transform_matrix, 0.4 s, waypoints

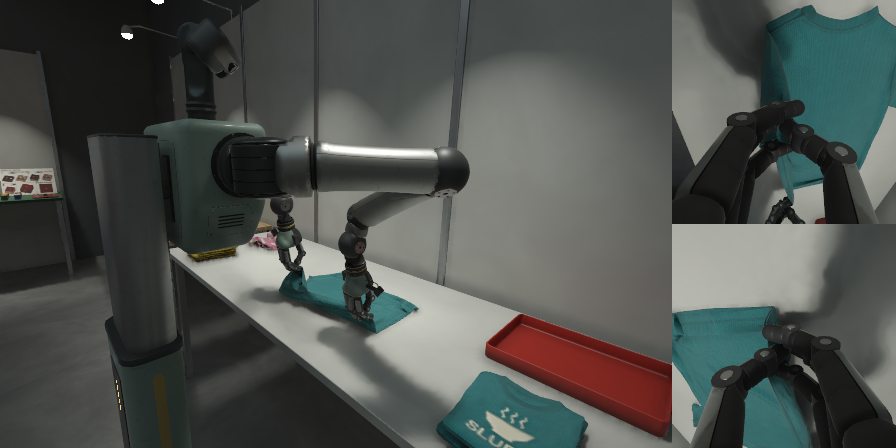R 414 -192 64, 23 0 -97, -97 0 -23, 0, tips 0 -4 142, 23 -11 141, 0 11 149, -23 -8 142. L 386 116 134, 20 0 -98, 98 -4 20, 0, tips 0 4 142, 23 10 141, 0 -10 150, -23 7 141. Base. Camera -240 -783 533, 66 72 -22, 74 -67 1
right matrix: -0.004 -0.974 0.227 0.414 -1.000 0.005 0.002 -0.192 -0.003 -0.227 -0.974 0.064; gripper: 0.000; thumb: 0.000 -0.004 0.142; index: 0.023 -0.011 0.141; middle: 0.000 0.011 0.149; ring: -0.023 -0.008 0.142
left matrix: 0.040 0.979 0.201 0.386 0.999 -0.041 -0.001 0.116 0.007 0.200 -0.980 0.134; gripper: 0.000; thumb: 0.000 0.004 0.142; index: 0.023 0.010 0.141; middle: 0.000 -0.010 0.150; ring: -0.023 0.007 0.141
base: 0.000 0.000 0.000

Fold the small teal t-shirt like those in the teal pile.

right matrix: -0.003 -0.953 0.304 0.429 -1.000 0.003 -0.001 -0.193 0.000 -0.304 -0.953 0.063; thumb: 0.000 0.011 0.133; index: 0.023 -0.011 0.140; middle: 0.000 -0.009 0.141; ring: -0.023 -0.009 0.141
left matrix: 0.022 0.956 0.292 0.432 1.000 -0.022 -0.005 0.116 0.002 0.292 -0.956 0.130; thumb: 0.000 -0.011 0.133; index: 0.023 0.009 0.141; middle: 0.000 0.013 0.140; ring: -0.023 0.008 0.140
